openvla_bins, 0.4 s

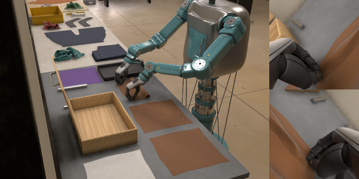R -82 -44 1882, -1 88 48, -85 25 -47, 0, tips 16 49 118, 22 55 123, 4 54 122. L -10 50 1712, -1 87 49, 98 -10 19, 0, tips 15 -43 122, 19 -56 124, 4 -55 123. Base. Camera 1736, 0 -87 -48

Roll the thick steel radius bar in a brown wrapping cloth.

129 128 129 128 128 128 0 128 130 127 128 126 128 128 126 128 129 128 128 128 128 128 0 129 125 126 128 130 127 128 130 127 128 128 128
